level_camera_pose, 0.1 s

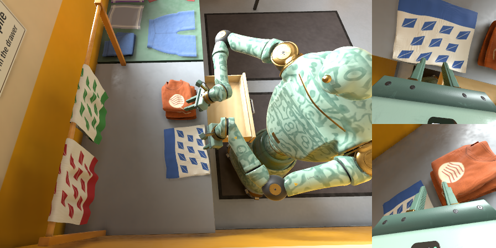R 2 955 540, -75 66 5, 20 15 97, 40. L 87 1001 349, -37 93 -2, -8 -1 100, 40. Base. Camera 1896, -1 91 41, 100 1 0
R500739385425566505520515597040 L522750337463593498492499600040 B500500500

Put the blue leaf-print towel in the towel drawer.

R497739381434575502524518595040 L522751337463593499492499600040
